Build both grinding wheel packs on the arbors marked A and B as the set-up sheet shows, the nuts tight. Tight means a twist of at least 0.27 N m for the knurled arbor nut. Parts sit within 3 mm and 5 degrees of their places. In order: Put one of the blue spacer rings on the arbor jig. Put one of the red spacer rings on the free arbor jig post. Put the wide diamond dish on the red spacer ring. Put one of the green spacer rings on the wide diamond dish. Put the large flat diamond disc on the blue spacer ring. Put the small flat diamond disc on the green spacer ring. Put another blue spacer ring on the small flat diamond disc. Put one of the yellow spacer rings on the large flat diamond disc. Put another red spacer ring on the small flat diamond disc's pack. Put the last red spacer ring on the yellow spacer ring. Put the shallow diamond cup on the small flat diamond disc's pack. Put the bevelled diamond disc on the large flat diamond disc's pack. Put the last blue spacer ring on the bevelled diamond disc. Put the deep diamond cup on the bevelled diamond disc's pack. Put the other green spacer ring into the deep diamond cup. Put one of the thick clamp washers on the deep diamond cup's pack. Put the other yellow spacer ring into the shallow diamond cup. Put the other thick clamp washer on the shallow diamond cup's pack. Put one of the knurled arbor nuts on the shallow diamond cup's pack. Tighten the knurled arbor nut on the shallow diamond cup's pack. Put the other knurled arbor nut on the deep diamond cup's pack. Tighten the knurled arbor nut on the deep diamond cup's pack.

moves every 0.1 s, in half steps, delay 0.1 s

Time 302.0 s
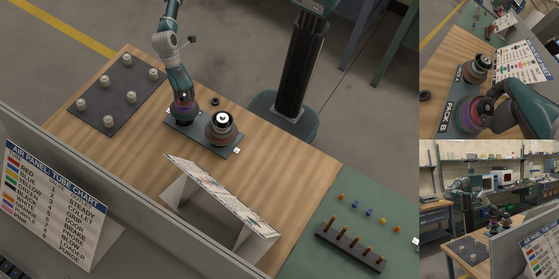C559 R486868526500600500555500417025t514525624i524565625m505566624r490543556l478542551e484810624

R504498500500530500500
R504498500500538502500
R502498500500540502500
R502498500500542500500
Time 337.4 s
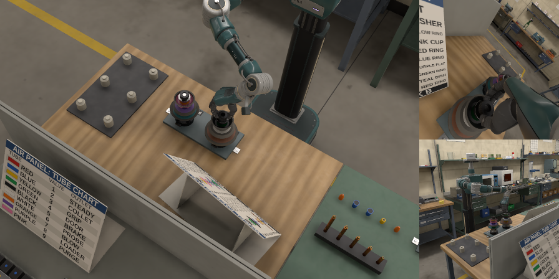C559 R521866503500600498403500524026t515524624i524565625m507565625r490543556l478542551e513807572

Rt499499500i500501500m500501500
Rt500498500i500501500m500501500
Rt500498500i500502500m500502500
Rt500497500i500502500m500502500
Rt500493500i500510500m500510500r500500503l500499503
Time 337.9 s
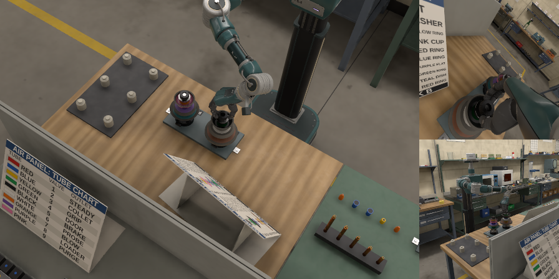C559 R521866503500600498403500524032t514521625i524568626m507569626r490543556l478542551e513807572

Rt501492500i500514499m500514499r500499504
Rt501495500i500510500m500510499r500498507l501498506
Ri500503500m500503500l500499503
Rr500501503l500500503
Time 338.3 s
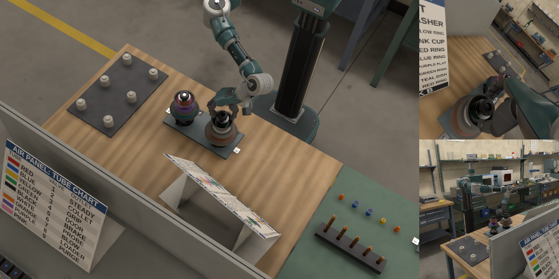C559 R522866502500600498403501524052t515514625i524581625m507581625r490541562l479540556e513807572

Rr500500502l500500502
R494498504r500500502
R480498509502500500500
R472496505504494500500r500499501l500500501
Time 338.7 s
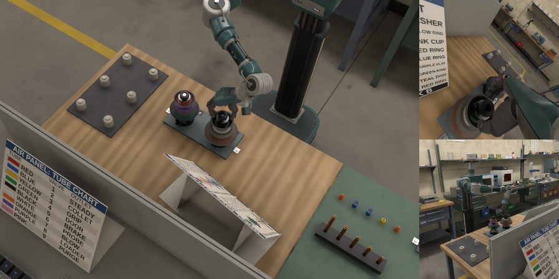C559 R520866503500600498403500524051t515514624i524580626m507580626r490541565l478540558e513807573

R476498489502484500500r500499501
R479498479502476502500t500503500
R475498479500472502500t501507500l501499501
R470498489500472502500t501508500
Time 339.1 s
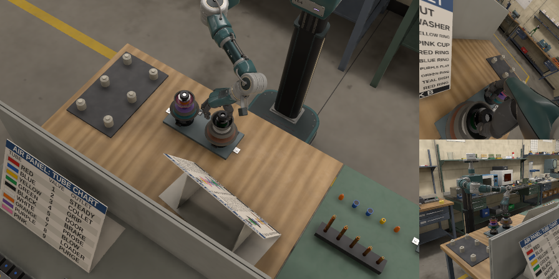C559 R516866501500600500401500512057t514507625i524580626m507580626r490540566l478540559e511806574

R470500499500472500500t501511500
R472500511500472500500t498513499
R479500521500472502500t495514499
R491500526500470502500t491510499e467490537
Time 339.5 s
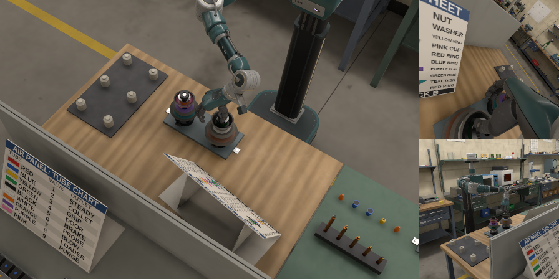C559 R511866499501600500400501493052t525513624i524580626m507580626r490540566l479539560e507805578

R503500528502470502500t486507499
R519500523502470500500t487499500
R532504513500470500500t491494500
R534502499500470500500t495491501
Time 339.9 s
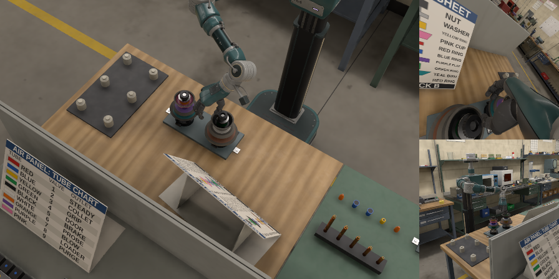C559 R511866504500600500403500475040t512525623i524580626m507580626r490540566l479539560e501803585

R534502489500470500500t499490501
R531500481500472500500t503491501
R527498475500472500500t507492501
R519498469500472500500t509495501
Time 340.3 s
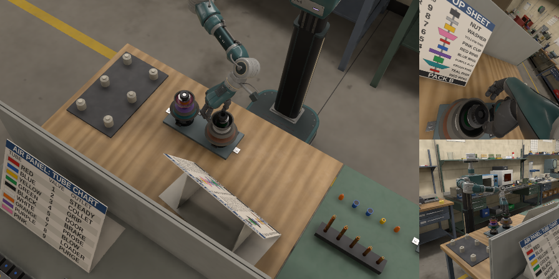C559 R517866502500600500410500455051t505514623i524580626m507580626r490540566l479539560e500803586

R509498464500472500500t511499501e504492494
R499498466498474500500t511504501
R487498470498474502500t508507501
R481498479500474502500t505510500
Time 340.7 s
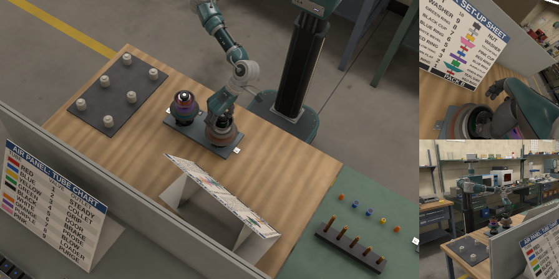C559 R519866495500600500421501439058t517507624i524580626m507580626r490540566l479539560e501802584

R476498491500472500500t500509500
R476498503500472500500t497508499
R480498513500472500500t494505500
R485498522500472502500t492503500
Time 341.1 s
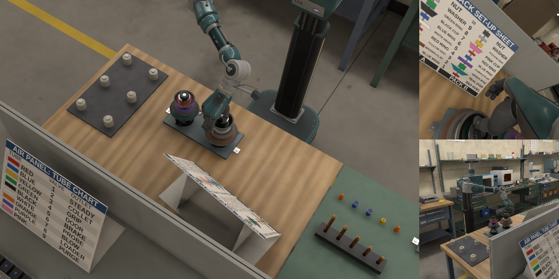C559 R515866493500600500434500425047t527517624i524580626m507580626r490540566l479539560e499803587

R495500528500472502500t490497501
R509502530500472500500t488491501
R521504529500470500500t486485501
R533506521502470500500t489480501e492496514
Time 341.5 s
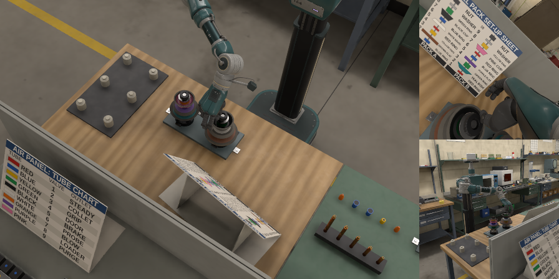C559 R513866497500600500449500414034t516531622i524580626m507580626r490540566l479539560e494802594

R544506509502470500500t495479501
R542502495500472500500t501485500
R536500485500472500500t504492500
R527500481500472500500t506498501
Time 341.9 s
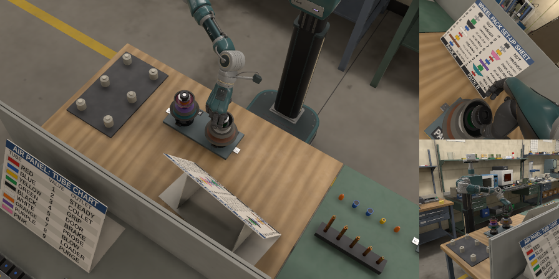C559 R521866499500600500467500405058t508507623i524580626m507580626r490540566l479539560e493802596

R519498475500472500500t506502501
R511498474500472500500t505506501
R503498472500472500500t504510501
R493500476498472500500t501514500
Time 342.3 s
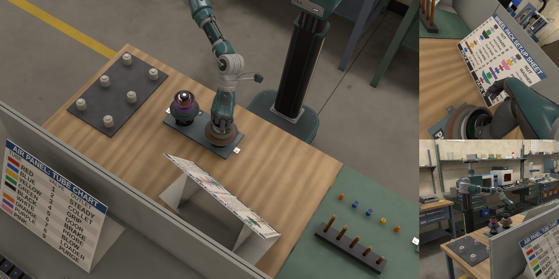C559 R524866494500600501487501401065t516500624i524580626m507580626r490540566l479539560e495802593

R483500481498472500500t498517500
R474500493500472502500t494517500e498500504
R472500507500472502500t491513500
R477502519500472502500
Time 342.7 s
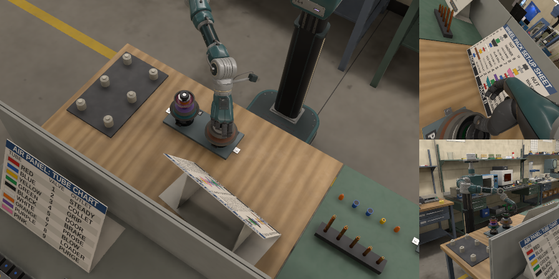C559 R523866490500600500506500400045t524520624i524580626m507580626r490540566l479539560e496803592

R489504532500472500500t489499500
R499504536502472500500t490492500
R511504536502472500500t493487501
R525504533502470500500t499483501
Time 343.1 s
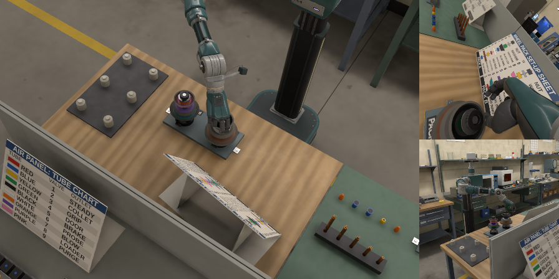C559 R520866495500600500524500403037t509528622i524580626m507580626r490540566l479539560e493804597

R533504527500470500500t503484501
R539502517500472500500t507488501
R542500507502472500500t510494501
R540500495502472500500t511500502
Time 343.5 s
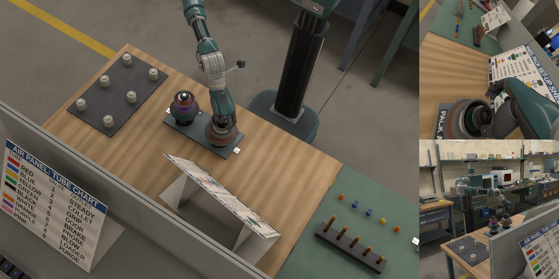C559 R524866499500600499543499410058t506507623i524580626m507580626r490540566l479539560e492806599

R536500487502472500500t511505501
R527502481500472500500t508510501
R517500477500472498500t503514501
R503500478500472498500t498516500
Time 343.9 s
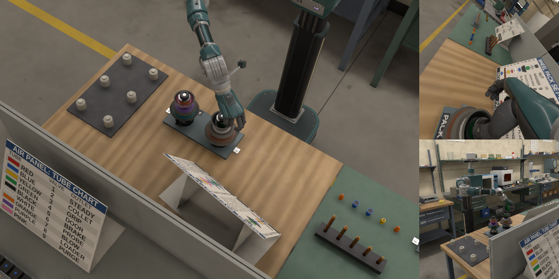C559 R530867497500600500559500420061t523504624i524580626m507580626r490540566l479539560e495809594

R491500482500472500500t496513500
R480500491500470502500t493508499
R474502505500470502500t491502500
R475502517500472500500t490496500
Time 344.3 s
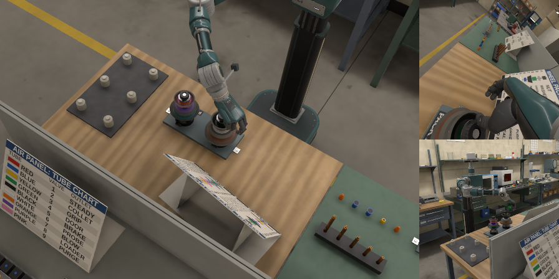C559 R529866493500600500574500433040t523524623i524580626m507580626r490540566l479539560e499812588

R477504527502472500500t490491501
R483504533502472500500t493485501e498502500
R491504540502472502500t497481502e494500506
R503504544502472502500t502479502e494502508
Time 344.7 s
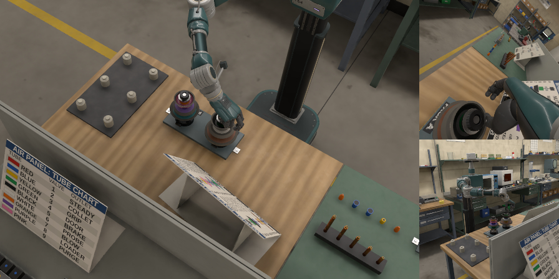C559 R526866496500600499585499448038t507527622i524580626m507580626r490540566l479539560e500813588

R515502544502472500500t507482502e496502504
R527500535502472500500t511490501e504506494
R533500521502472500500t511498501e510506486
R534500507502472500500t509502501
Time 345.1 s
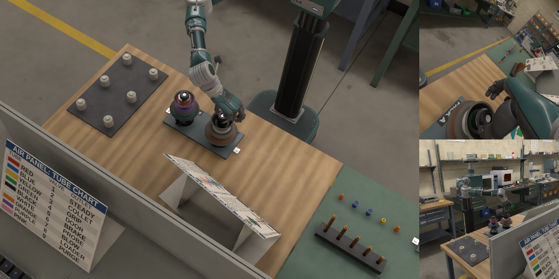C559 R528866504500600499594500465060t512504624i524580626m507580626r490540566l479539560e498813590

R530502499502472500500t506506501
R526498491500472500500t502510501
R520498485500472500500t497512500
R511498480500472500500t495513500
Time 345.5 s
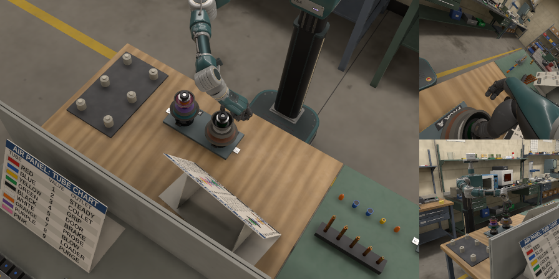C559 R533867504500600500599500484059t525505625i524580626m507580626r490540566l479539560e502814585

R499500478500470500500t489512500
R487500480500470500500t485508500
R476502489500470502500t483500500
R462502495500476502500t486493500
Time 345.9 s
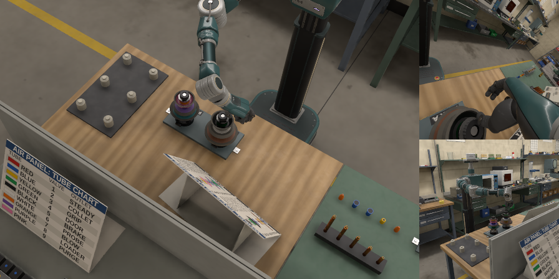C559 R533866500501600500600499503039t520525624i524580626m507580626r490540566l479539560e510813576

R450502492t491489500
R450500502t496487501
R463498525t502493501
R479496535t505498501
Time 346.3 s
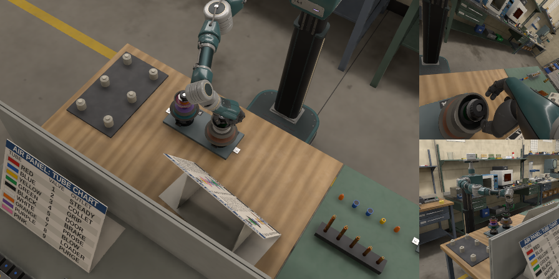C559 R524867499500600500599500511050t509515624i524580626m507580626r490540566l479539560e515812571

R493498526
Rt503501500
R506500500
Rt501500500
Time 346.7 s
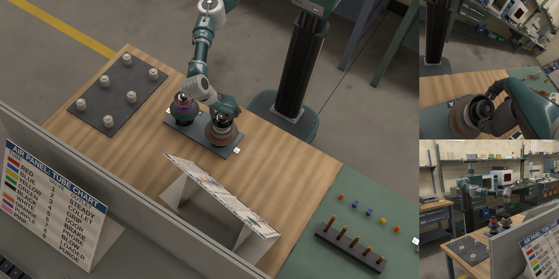C559 R522867503500600500599500511051t514514624i524580626m507580626r490540566l479539560e510812576

R506498502
R520498503e502496494
R534498503e498494500
R532498511e490498508
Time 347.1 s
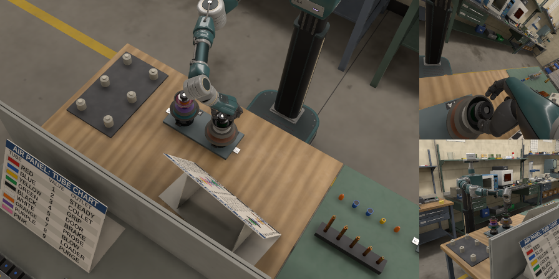C559 R524867503500600500599500511051t515514624i524580626m507580626r490540566l479539560e510812576

R521500519
R519500521t501507500
R523500519t503511500
R530498513t503513500
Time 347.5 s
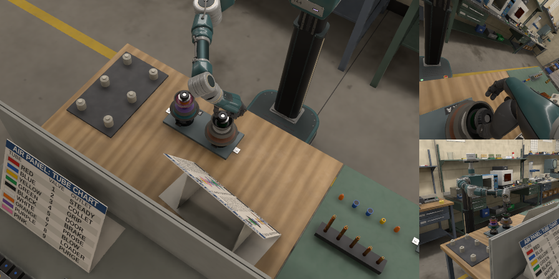C559 R526867506499600500599501511060t514505624i524580626m507580626r490540566l479539560e506812579

R534498507t501516500
R534498495t499517499
R532500487t495517499
R525500479t492511498
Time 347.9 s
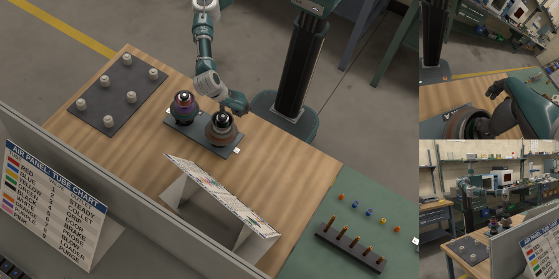C559 R531867507500600500599500510049t523515624i524580626m507580626r490540566l479539560e505813581

R517500471t490506499
R513500460t493499500
R513500456t499492501
R493498460t501491501
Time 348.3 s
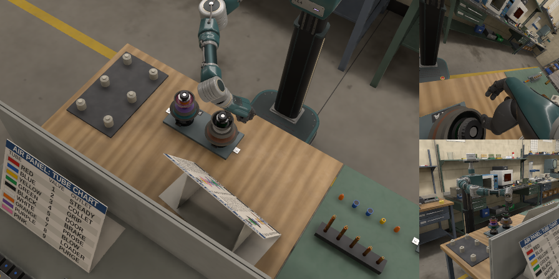C559 R535867500500600500599500511041t513524623i524580626m507580626r490540566l479539560e511813575

R469498475t502492501
R450498496500500500500
R448498514
R455498533
